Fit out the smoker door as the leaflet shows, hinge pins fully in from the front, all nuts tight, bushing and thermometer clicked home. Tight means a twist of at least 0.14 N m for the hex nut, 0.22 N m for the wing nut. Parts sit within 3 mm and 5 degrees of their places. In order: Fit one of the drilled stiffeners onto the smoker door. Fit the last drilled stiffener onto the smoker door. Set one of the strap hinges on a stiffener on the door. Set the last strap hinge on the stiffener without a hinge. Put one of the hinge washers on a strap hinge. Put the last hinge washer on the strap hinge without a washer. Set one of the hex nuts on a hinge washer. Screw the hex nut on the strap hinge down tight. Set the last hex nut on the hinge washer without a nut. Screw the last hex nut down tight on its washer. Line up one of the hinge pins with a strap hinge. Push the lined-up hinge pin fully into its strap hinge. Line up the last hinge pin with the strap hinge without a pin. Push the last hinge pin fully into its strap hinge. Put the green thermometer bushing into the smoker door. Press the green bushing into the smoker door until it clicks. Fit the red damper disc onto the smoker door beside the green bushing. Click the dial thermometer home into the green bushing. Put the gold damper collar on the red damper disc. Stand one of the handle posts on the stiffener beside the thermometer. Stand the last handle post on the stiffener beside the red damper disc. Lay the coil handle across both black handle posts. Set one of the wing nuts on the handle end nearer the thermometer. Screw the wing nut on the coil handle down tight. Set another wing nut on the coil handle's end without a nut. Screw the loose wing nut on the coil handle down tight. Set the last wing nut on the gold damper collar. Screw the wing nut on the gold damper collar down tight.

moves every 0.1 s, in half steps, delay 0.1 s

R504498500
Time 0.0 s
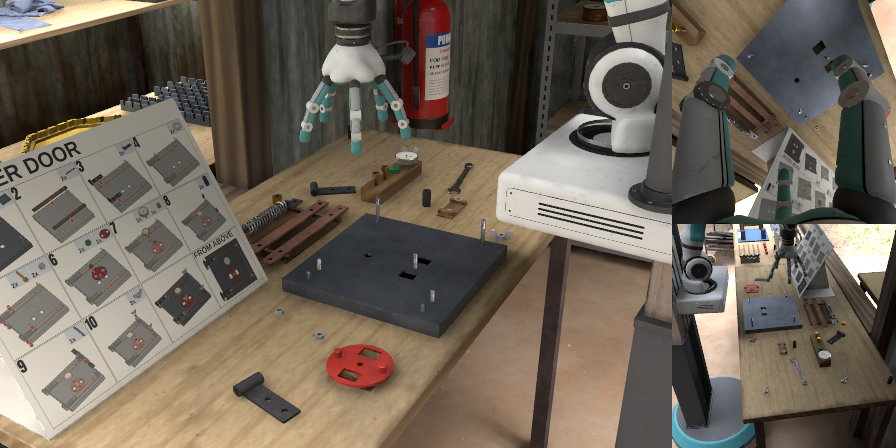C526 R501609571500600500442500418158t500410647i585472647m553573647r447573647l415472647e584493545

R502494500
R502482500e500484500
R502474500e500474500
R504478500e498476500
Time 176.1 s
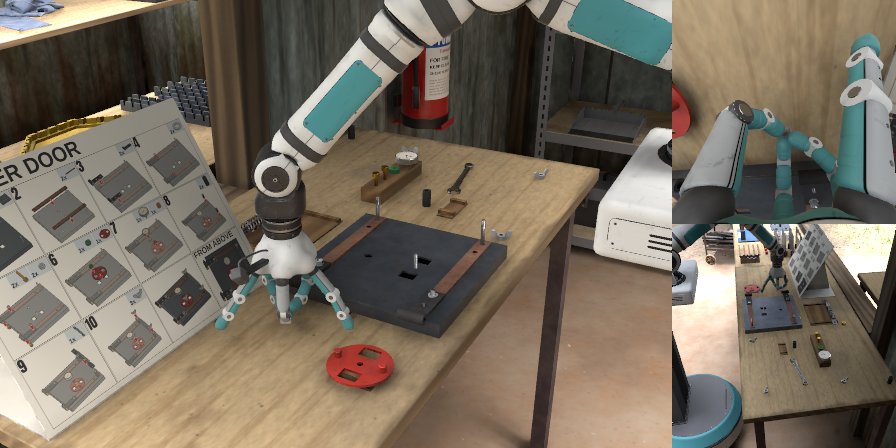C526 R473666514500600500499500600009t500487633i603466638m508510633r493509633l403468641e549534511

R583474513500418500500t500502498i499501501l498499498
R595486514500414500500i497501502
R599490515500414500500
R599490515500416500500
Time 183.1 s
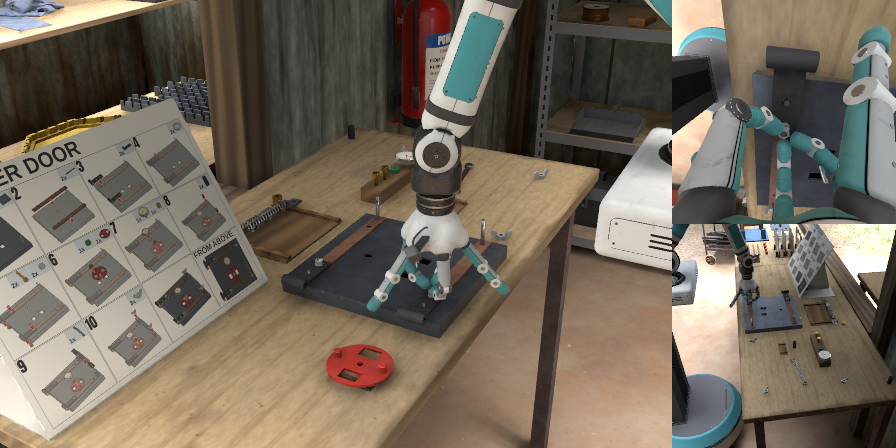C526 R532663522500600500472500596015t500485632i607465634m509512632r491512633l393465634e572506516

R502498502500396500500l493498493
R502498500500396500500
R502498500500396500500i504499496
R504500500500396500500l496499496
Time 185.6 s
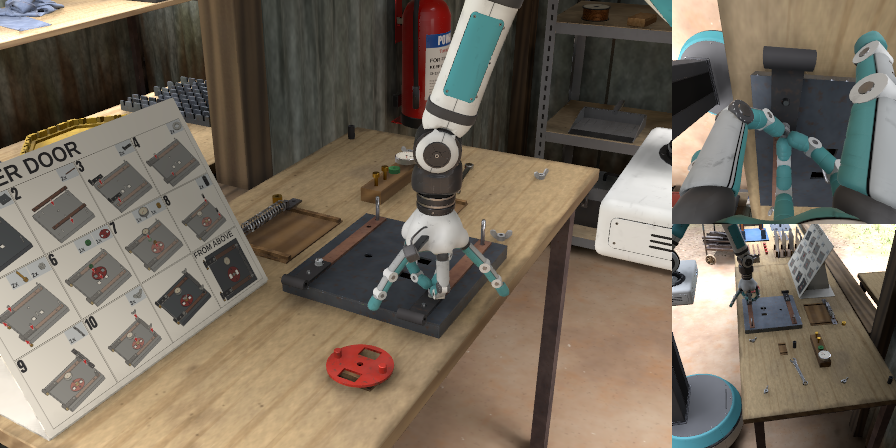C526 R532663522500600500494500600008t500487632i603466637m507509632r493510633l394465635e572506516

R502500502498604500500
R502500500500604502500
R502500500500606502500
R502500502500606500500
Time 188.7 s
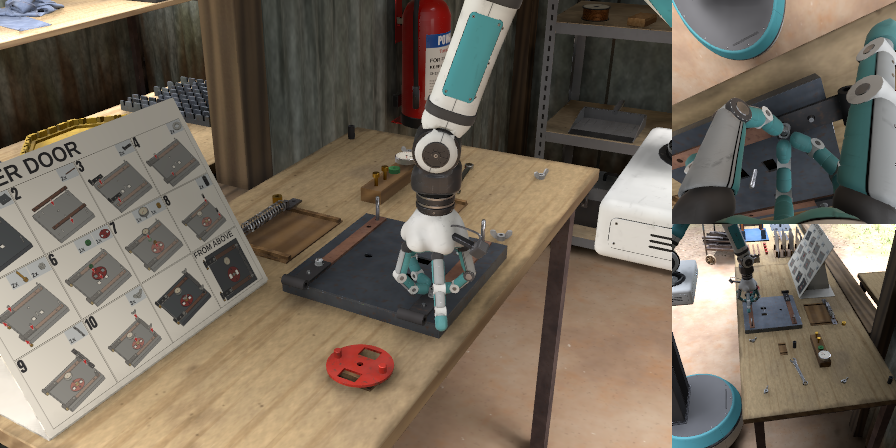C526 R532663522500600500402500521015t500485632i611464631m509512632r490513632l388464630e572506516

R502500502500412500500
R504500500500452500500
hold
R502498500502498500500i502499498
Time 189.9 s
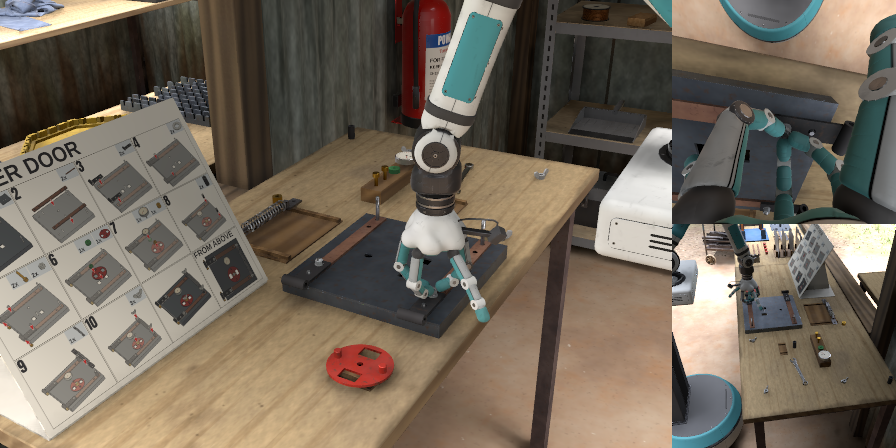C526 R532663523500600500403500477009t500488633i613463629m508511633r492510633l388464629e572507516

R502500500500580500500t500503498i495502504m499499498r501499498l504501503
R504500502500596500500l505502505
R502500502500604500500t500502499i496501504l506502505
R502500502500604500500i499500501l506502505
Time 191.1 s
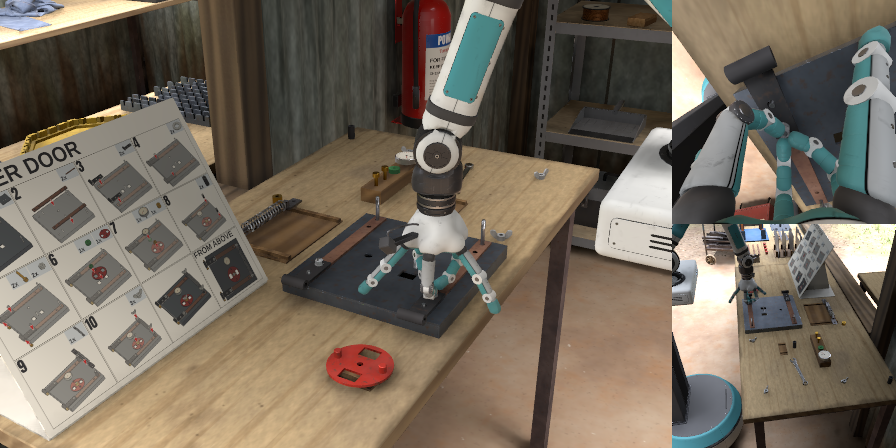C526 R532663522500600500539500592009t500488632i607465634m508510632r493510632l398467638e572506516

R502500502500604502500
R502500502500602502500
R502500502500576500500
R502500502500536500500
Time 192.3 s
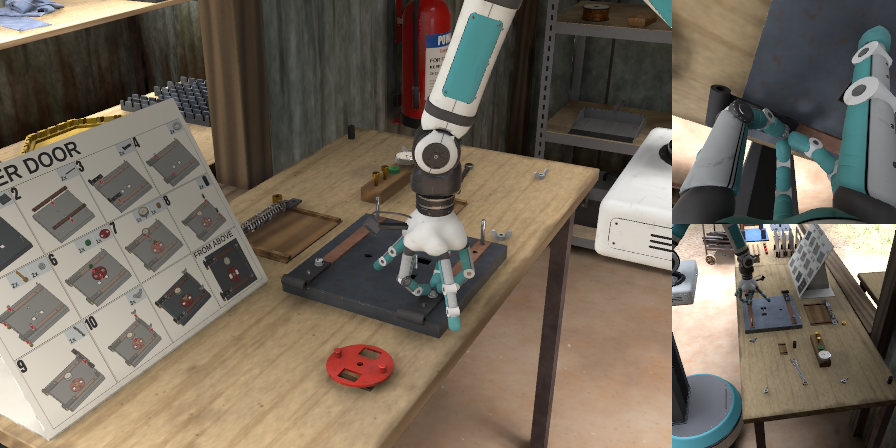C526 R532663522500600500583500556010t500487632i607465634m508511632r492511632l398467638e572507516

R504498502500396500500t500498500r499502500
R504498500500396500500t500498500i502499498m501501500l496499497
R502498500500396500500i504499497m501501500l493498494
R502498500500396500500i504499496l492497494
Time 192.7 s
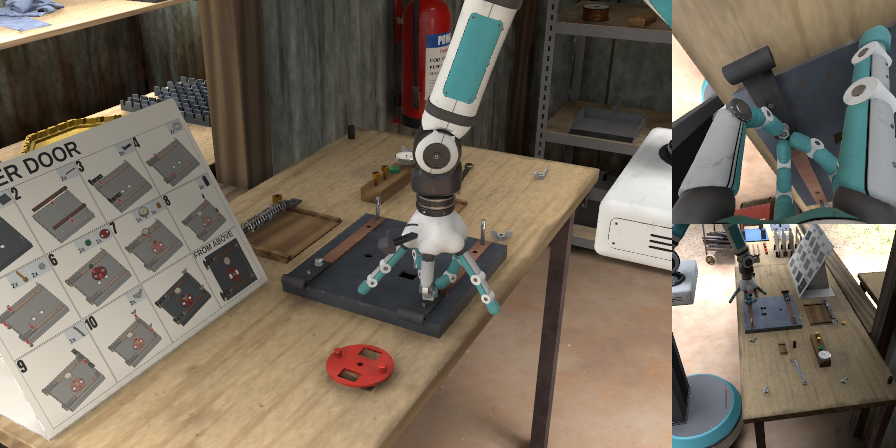C526 R532663522500600501520499598015t500485632i607465634m509512632r491513632l397467637e572507516

R502498500500396500500i504499496l493498494
R502498500500396500500i503499497l495498496
R502498502500396500500
R504498502500396500500l498499498
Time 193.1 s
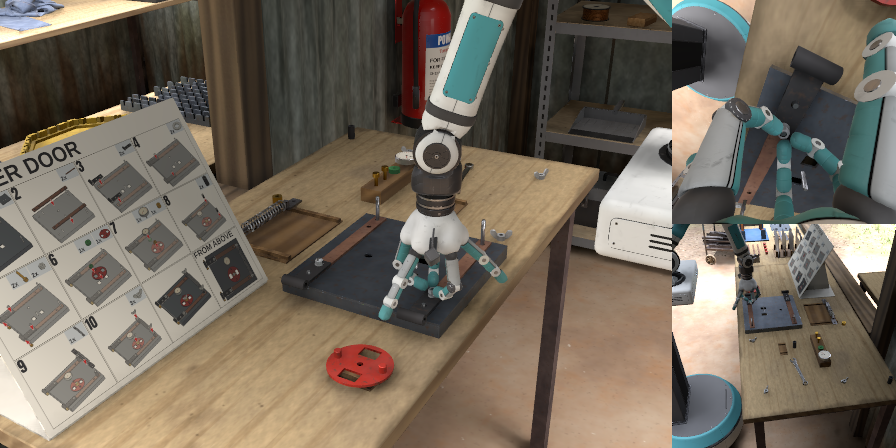C526 R532663522500600500445499584016t500484632i611464630m509513632r491513632l388464630e572506516

R504498500500396500500i501500499
R502498500500396500500
R502500500500396500500l498500498
R502500500500396500500
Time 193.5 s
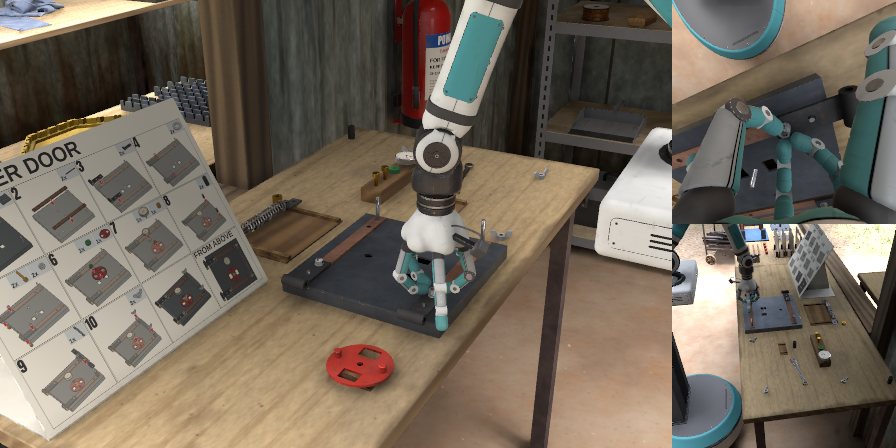C526 R532663523499600500402499521016t500484632i612464629m509513632r491513632l389464631e572506516

R502498500500412500500l497499497
R502498500500452500500
hold
hold
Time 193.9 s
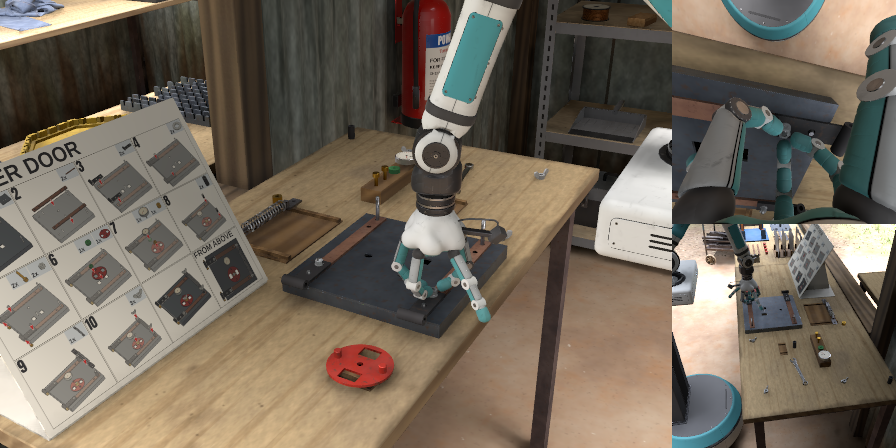C526 R532663522500600500404500470016t500484632i613464629m509513632r491513632l389464631e572507516

R502498500502502500500t500501500r500499500l498500498
R504498502500508500500t500504500m498497500r502497500
R504498502500526500500t500505500r503496500
R502498500500548500500t500505500m497496500l498499498
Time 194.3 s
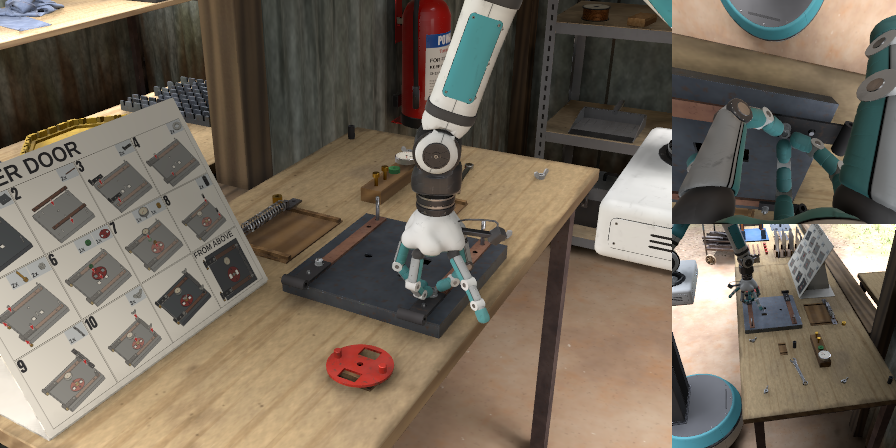C526 R532663523500600500403500475012t500486632i613464629m508512632r491512632l389464631e572507516

R502498500500574500500m500501500r503496500
R502498500500594500500t500499500m501501500r503496500
R502500500500604502500t500502499m499499499r500500499
R502500500500606502500t500503498i497501503m498497499r501499498l501500500
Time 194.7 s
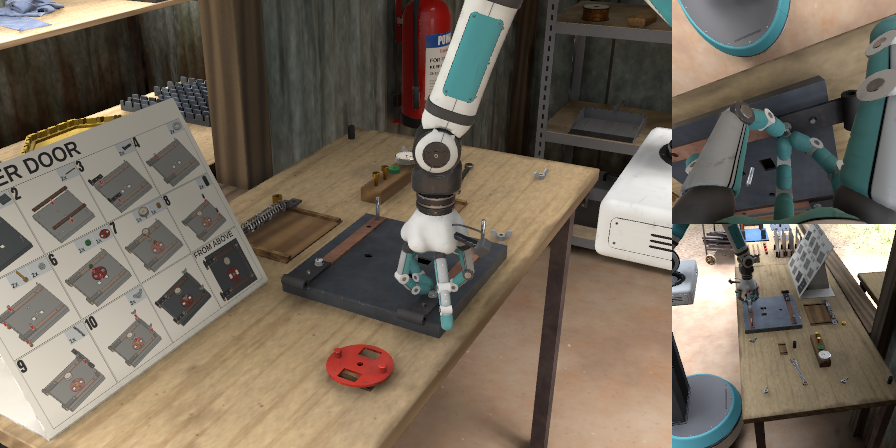C526 R532663523500600500406500533009t500487633i613464629m508512633r493509633l389464631e572506516

R502500500500604500500i496501504l502501502
R500500500500604500500i495501505l503501503
R500500500500604502500i494502505
R500500502500604502500i497501503l501500501
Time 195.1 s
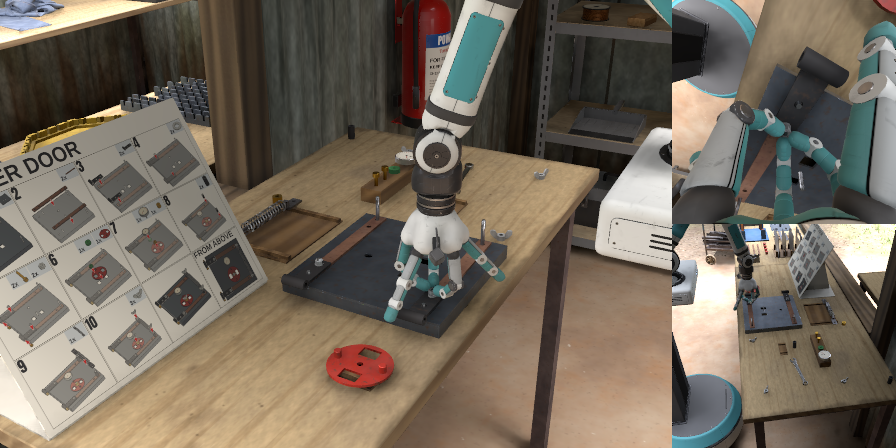C526 R532663522500600501457500590008t500488633i609465633m508511633r493509632l392465633e572506516

R500500502500604502500
R500500502500604502500
R500500502498604500500
R500500502498606500500
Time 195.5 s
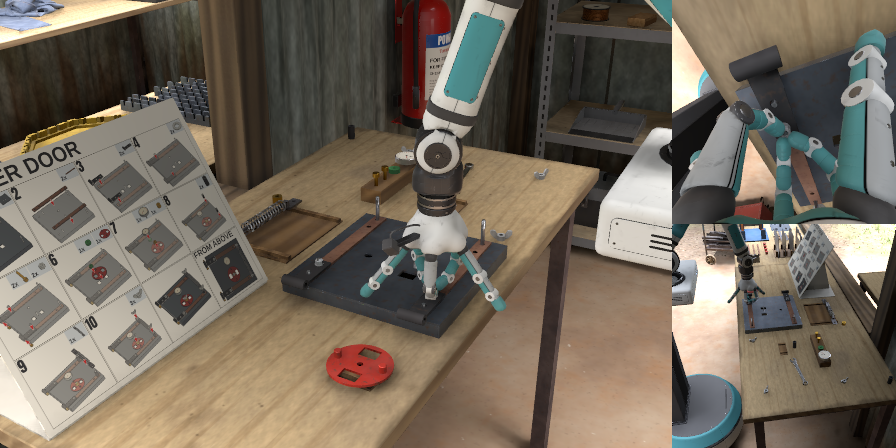C526 R532663522500600500533500594008t500488633i605466636m507511633r493509632l393465634e572506516

R500500502500606500500
R502500502500604502500
R502502502500588502500
R502500502500548500500
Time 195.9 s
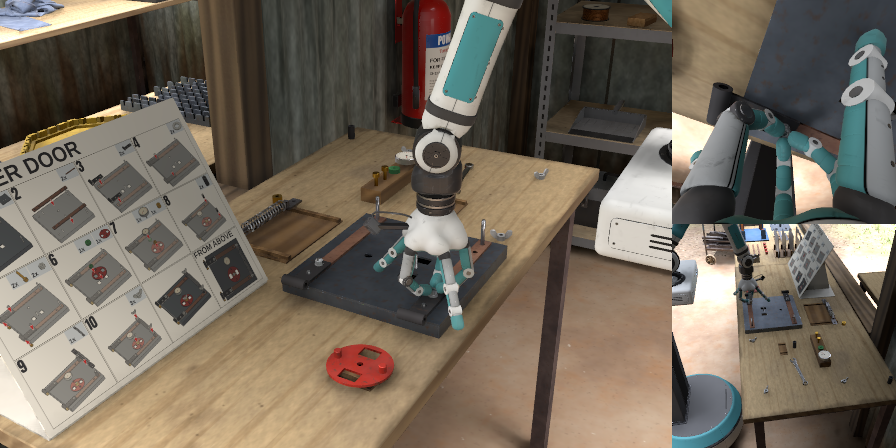C526 R532663522500600500589501545009t500488633i605466636m507510633r492510633l393465634e572506516

hold
hold
R502498500500500500500
hold
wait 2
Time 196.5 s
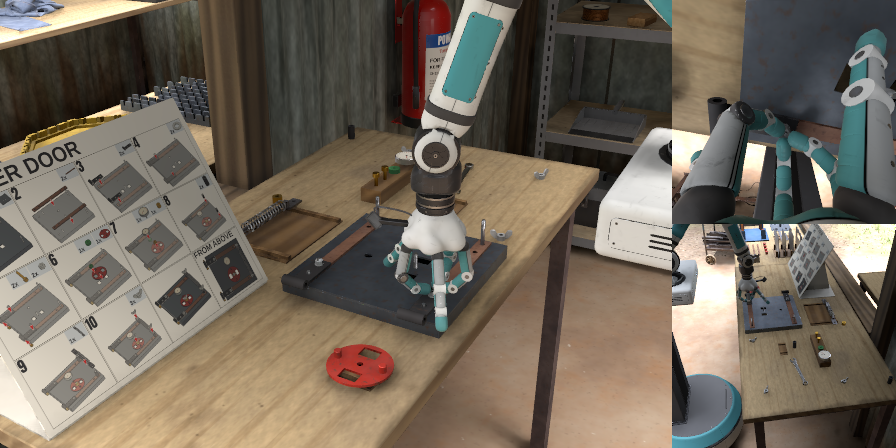C526 R532663522500600500595500532009t500488633i605466636m507510633r492510633l393465634e572506516

Rm499498498l501500501
R504500502500498500500t500501499i501500500m499499499r501499499
R504502502500492500500t500499500m500501500r500501500l499500500
R504502502500474500500
R502500502500452500500t500499500i500500501m501501500r499501500
R502500502500426500500t500498500m501501500r499501500
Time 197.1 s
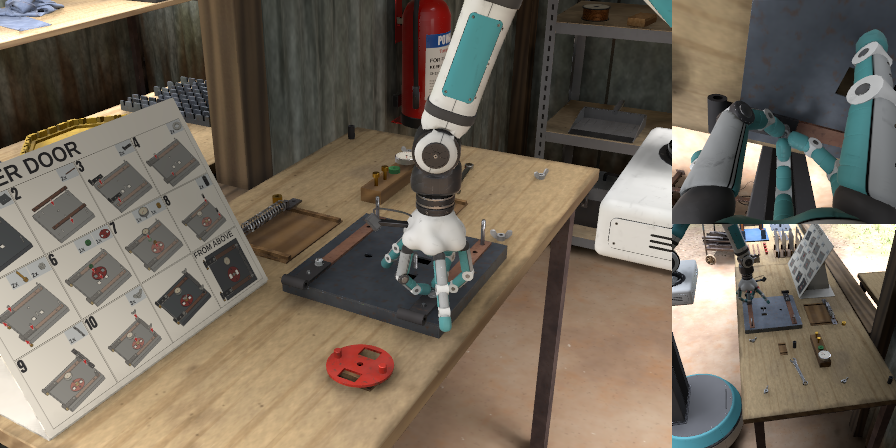C526 R532663522500600500591500541010t500488633i605466636m507511633r492510633l393465634e572507516

R504500500500406500500t500498500m502502500r499502500
R504498500500396500500t500497500i499500500r498503500
R502498500500396500500t500497500i502499499
R502498500500396500500t500498500i505498496r500501500l497499497
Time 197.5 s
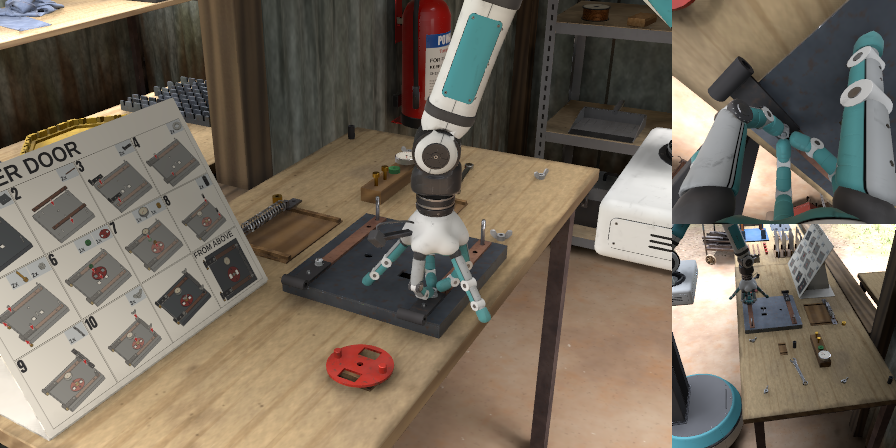C526 R532663522500600500548500588014t500485633i604467637m509513633r491512633l393465635e572507516

R502498500500396500500i507497494l496498496
R502498502500396500500i507498494l496499497
R502498502500396500500t500501500l494498494
R504498500500396500500i503499497l496499496
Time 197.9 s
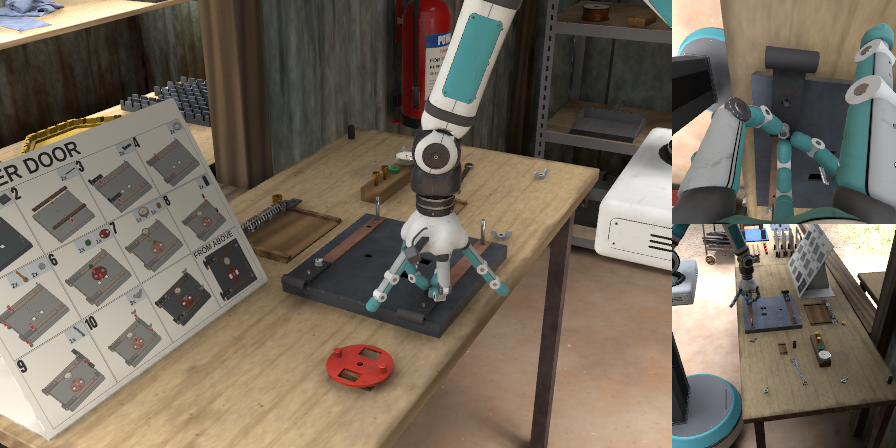C526 R532663522500600500472500596017t500483633i609464633m509513633r491513633l392465634e572507516

R504498500500396500500i502499498l497499497
R502498500500396500500
R502498500500396500500i502499498
R502500500500396500500
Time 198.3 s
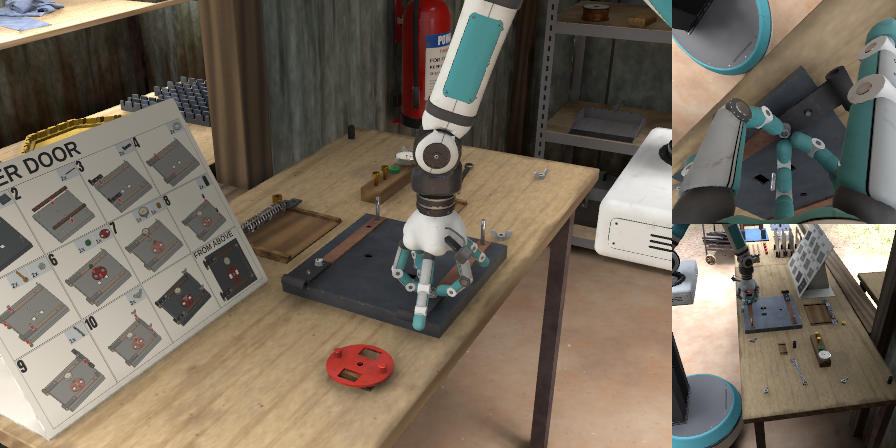C526 R532663523500600500412500548016t500484633i612464630m509513633r491513633l388463629e572507516

R502500500500396500500
R502498502500412500500
R502498502500452500500
R504498500500486500500
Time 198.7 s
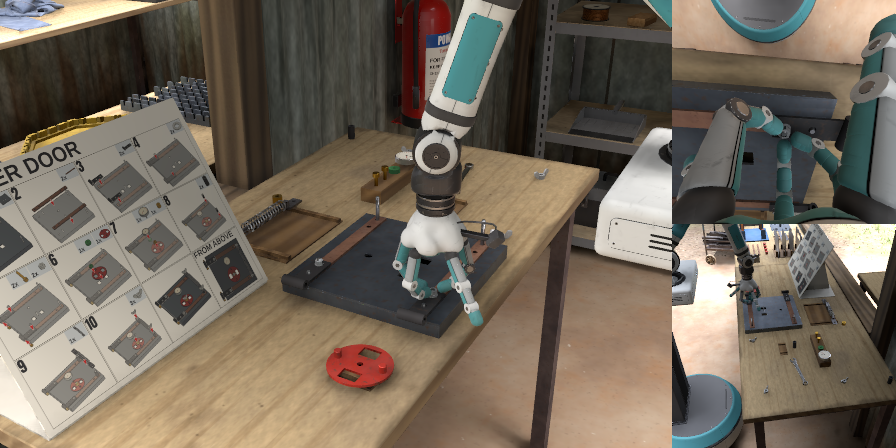C526 R532663523500600500403500477016t500484633i613463629m509513633r491513633l387463629e572507516

R504498500500498500500
hold
R502498500
Rt500503500m498497500r502498500
R502498500500504500500t500505500m497495500r503496500
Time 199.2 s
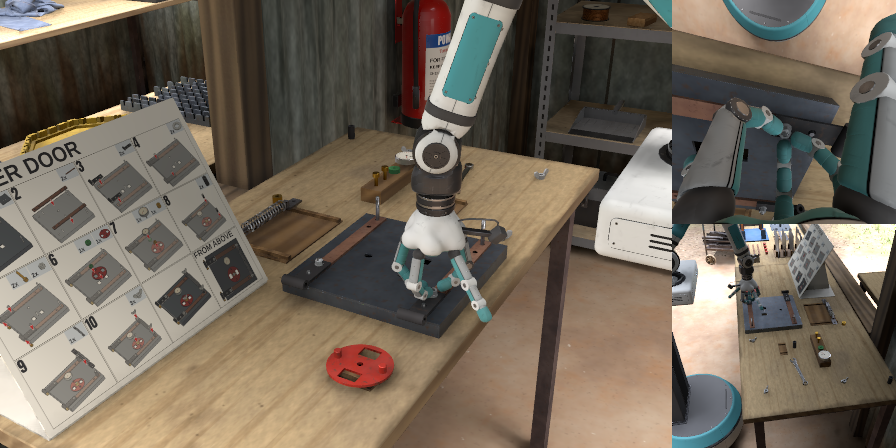C526 R532663523500600500405500470016t500484633i613463629m509513633r491513633l387463629e572507516

R502498500500512500500t500505500r503496500
R502498500500532500500t500501500m497495500r503496500
R502500500500556500500m499500499r503495500
R502500500500582500500t500503497i499501501m498498497r501498498l501500501
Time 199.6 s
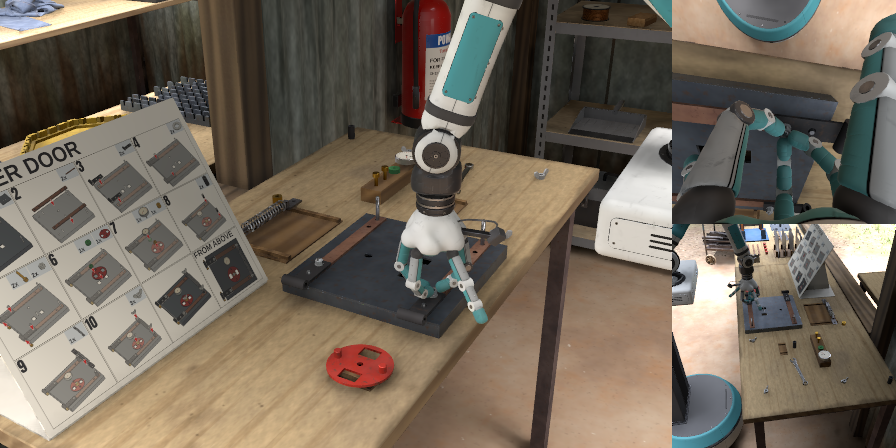C526 R532663522500600500402500482009t500487634i613463629m508510634r493510633l387463629e572506516

R504500500500598502500i497501503m497498497l505502504
R504502500500604502500i496502504m498498498l506502505
R504500500500604500500t500504498i496501504l506502505
R502500502500604500500l505501504
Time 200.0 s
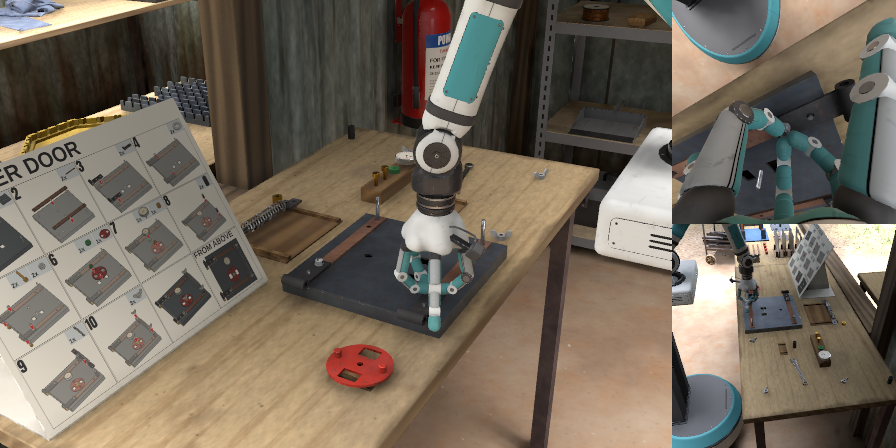C526 R532663522500600500412499548008t500487633i611464631m507509633r493509633l391465632e572506516

R502500502500604500500i497501502l504501504
R502500500500606502500l504501503
R502500500500606502500i498501502
R502500502500604502500i496501503l500500499
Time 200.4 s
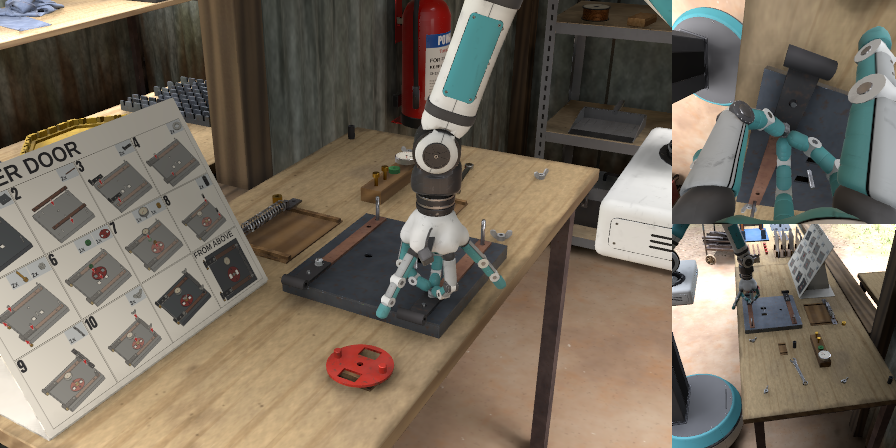C526 R532663522500600501472499596008t500487633i606465635m507510633r493510633l396466637e572506516

R502500502498604500500l501501500
R502500502498604500500i499500501
R502500502500604500500i499500500
R502500502500604502500
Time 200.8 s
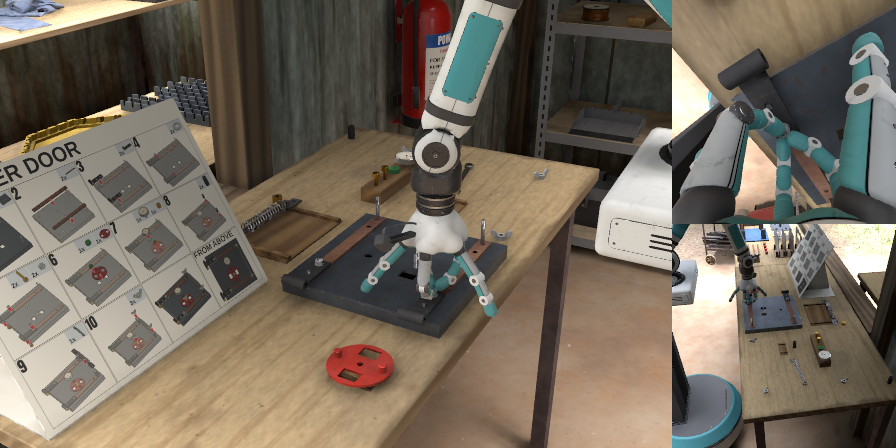C526 R532663522500600500548500588008t500487633i603466637m507509633r493510633l398467637e572507516

R502500502500604502500i500500499
R502500502500578500500i499501501
R502500500500534500500
R502500500500508500500
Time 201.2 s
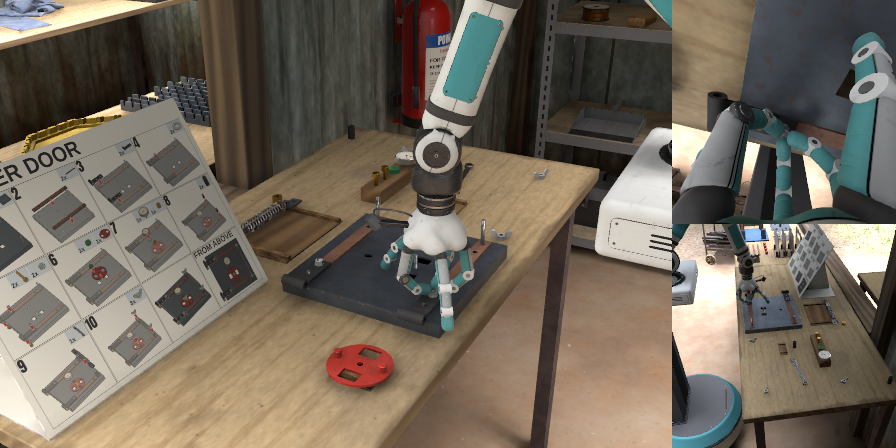C526 R532663522500600500593500536008t500487633i603466637m507509633r492510633l399467638e572507516

hold
hold
R502500502500496500500t500501499m500499499r501499499
Rt500499500m500500499r499500500
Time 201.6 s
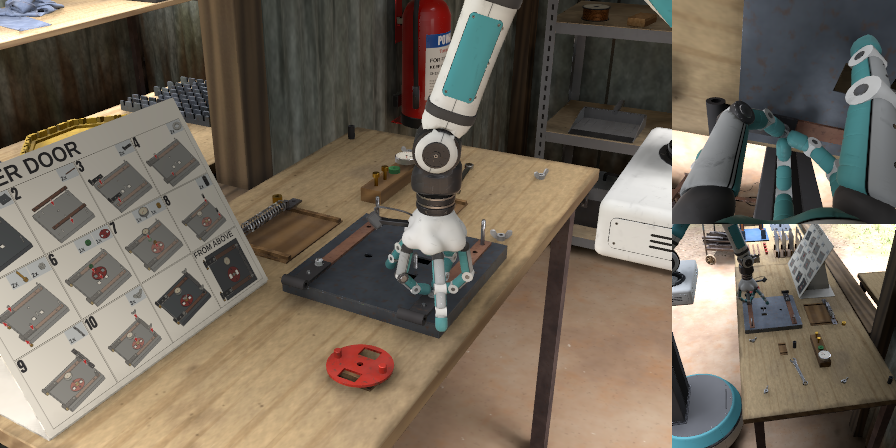C526 R532663522500600500595500532008t500488633i602467638m507509633r492510633l399467638e572507516

R502500500500482500500m500501500
R502500500500460500500t500499500m501501500r500501500
R502500500500434500500t500498500m501502500r499502500
R502500500500412500500t500498500m502502500
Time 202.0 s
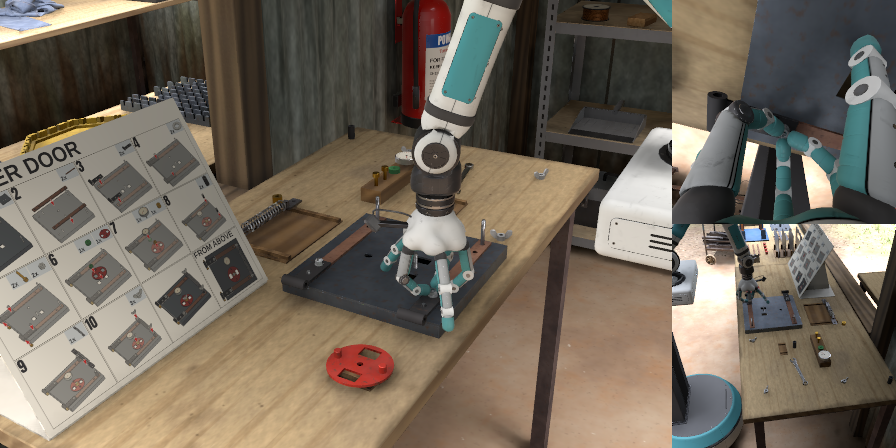C526 R532663522500600500589500546010t500487633i602467638m507510632r492510633l399467638e572507516

R504498500500400502500t500497500m502503500r498503500
R504498500500396502500i505498496r499502500l495498497
R502498502500396500500i508497494l493498495
R502498502500396500500i509497493l492497494
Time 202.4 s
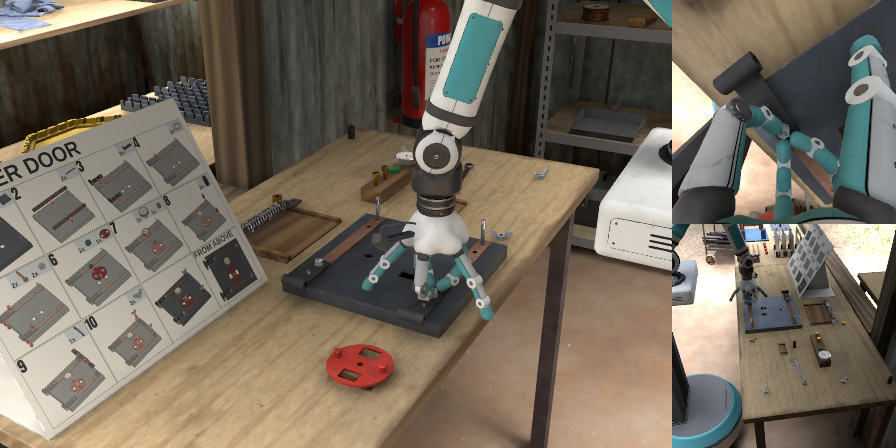C526 R532663522500600500537500593016t500484633i602467638m509512632r490513633l398467637e572507516

R502498500500396500500t500500499i507498494l494498495
R502498500500396500500l495498496
R502498500500396500500i502499498
R504498500500396500500i503499497
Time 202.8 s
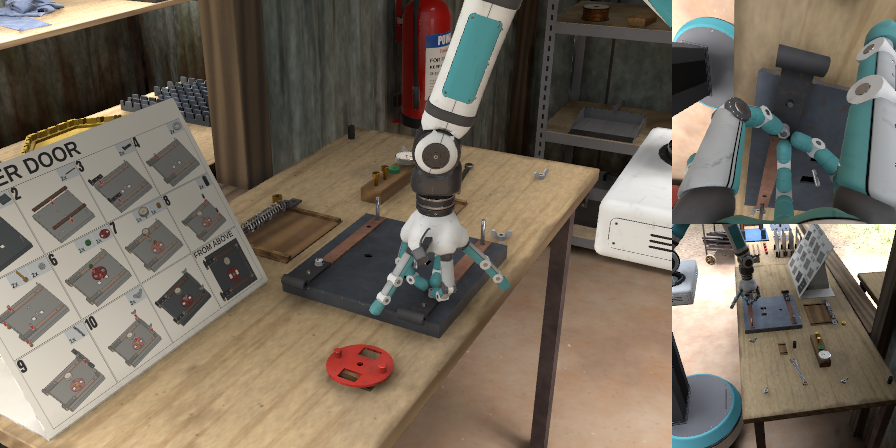C526 R532663522500600500461500592017t500484633i611464631m510513633r490513633l389464631e572507516

R504498500502396500500
R502498500502396500500i502499498
R502498500500396500500
R502500502500396500500
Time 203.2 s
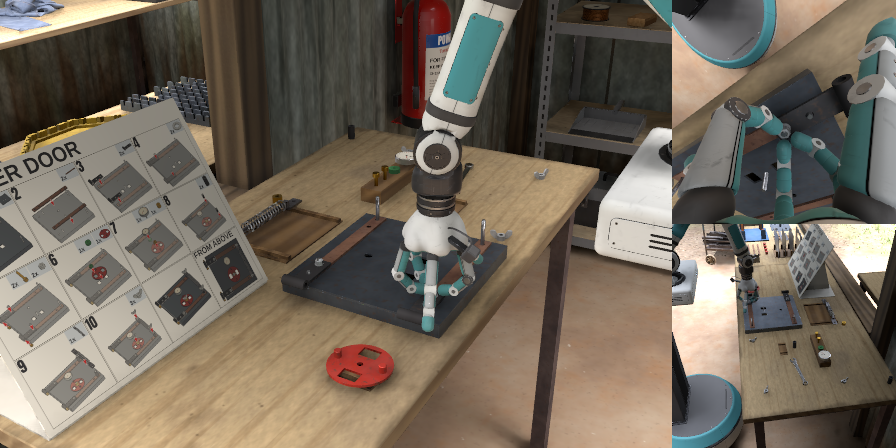C526 R532663522500600501407500538017t500484632i612464630m510513633r490513633l387463629e572507516

R502500502500400500500
R502498500500434500500
hold
R504498500500496500500
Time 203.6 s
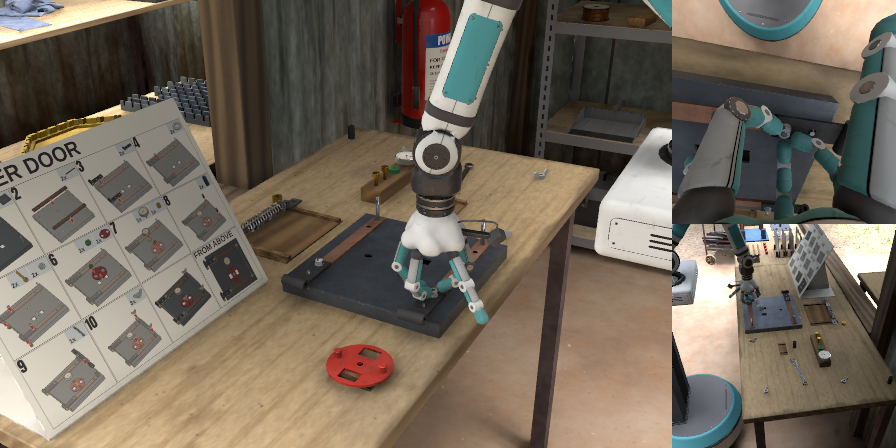C526 R532663523500600500404500472017t500484632i613463629m510513633r490513633l388463630e572507516

hold
hold
R502498500500502500500t500501500m499499500r501499500
R502498500500508500500t500504500m497496500r503496500
R502498502500526500500t500505500
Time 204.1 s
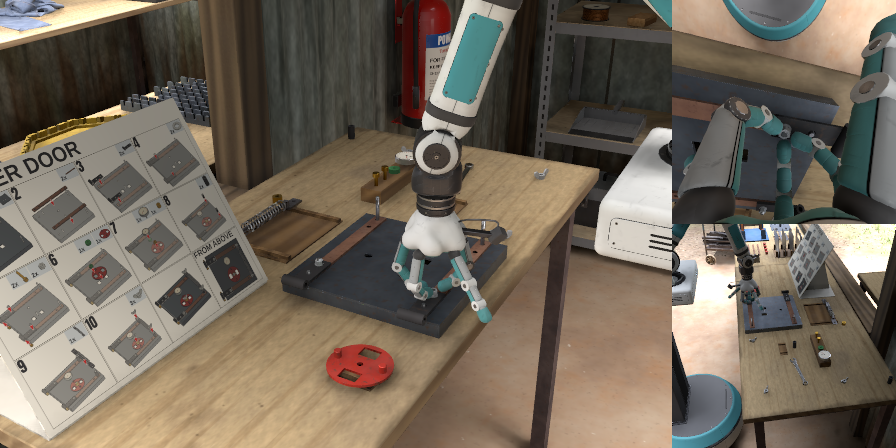C526 R532663522500600500404500471017t500484632i613463629m510513633r490513633l388463630e572507516

R502498502500548500500t500505500m497496500r503496500
R502498500500574500500t500505501m499500500r503495500
R502500500500594502500t500501500m499499499r501499499
R502502500500604502500t500502498i498501502m498498497r501498497l501500501
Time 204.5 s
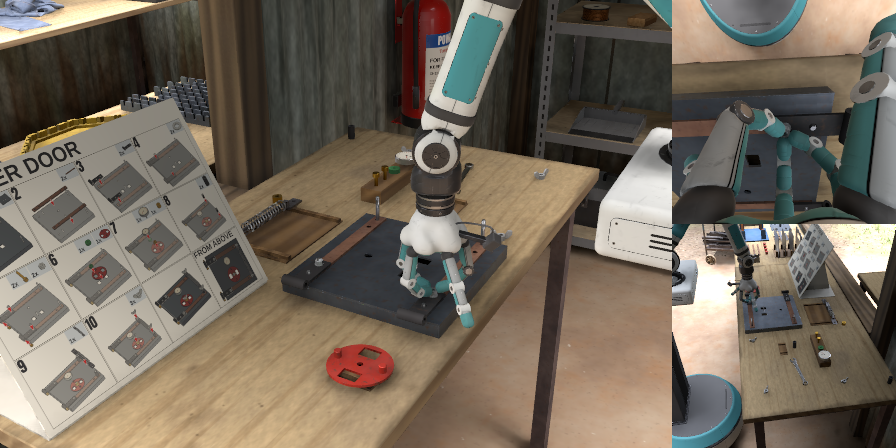C526 R532663522500600500400500505009t500488633i613463629m508510634r493510634l388463630e572507516

R502502500500606500500i496501503l503501503
R502502500500604500500i495502504m498498498l504501504
R502500500500604502500i496502504m498498499r502499499
R502500500500604502500i494502505l503501503
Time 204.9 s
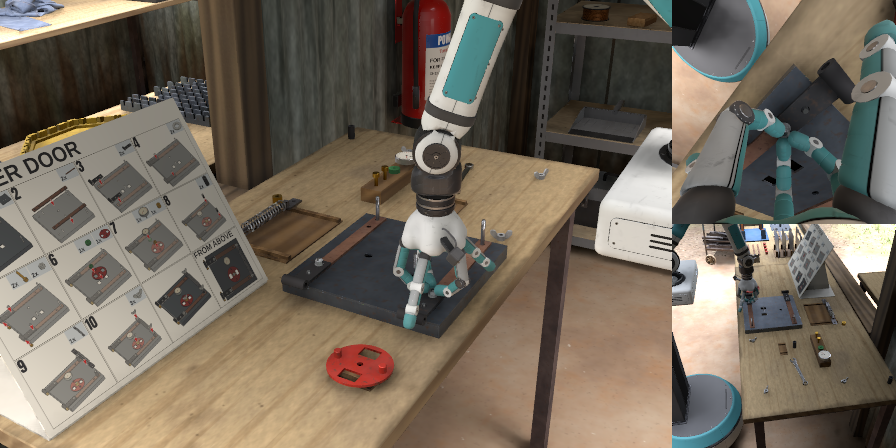C526 R532663522500600501433500574009t500488632i609464632m508510632r492509632l390464632e572507516

R502500502498604502500
R502500502498604500500i497501502m499498499
R502500502500604500500i498500501
R502500500500604500500i498501501
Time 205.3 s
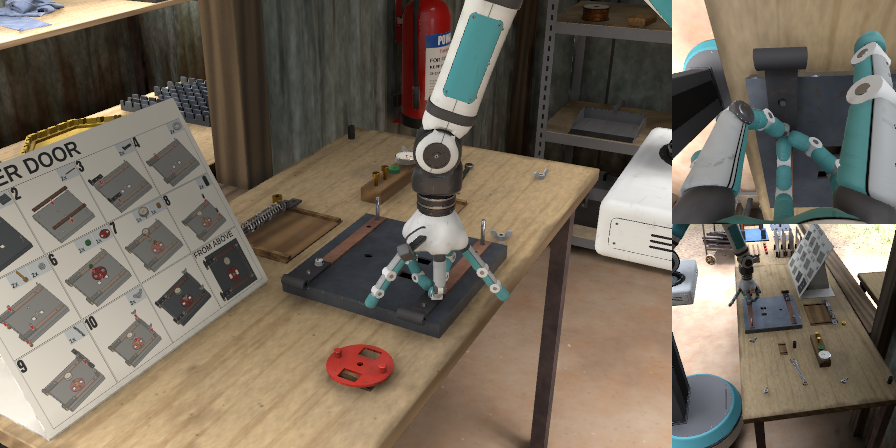C526 R532663522500600500504500600009t500488633i604466637m508510633r493510633l393465635e572507516

R502500500500604502500
R502500502500606502500
R502500502500606500500
R500500502500588500500
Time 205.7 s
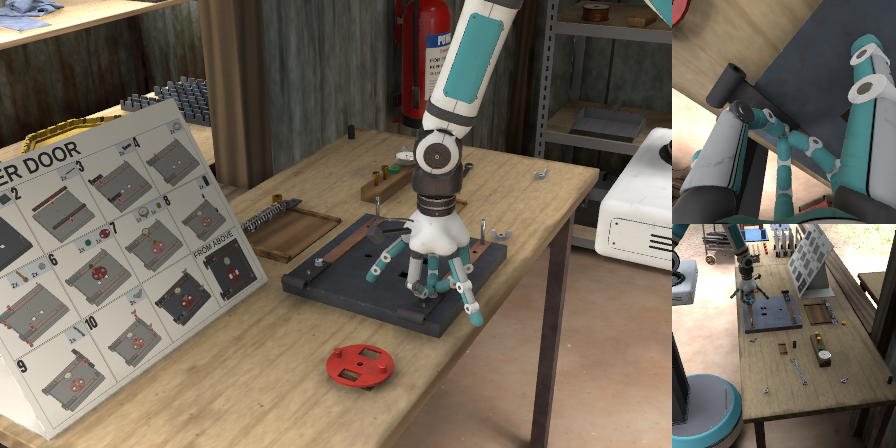C526 R532663522500600500574500568009t500488633i602467638m508510633r493510633l394465635e572507516

R502500502500548500500
hold
hold
R502498500500500500500
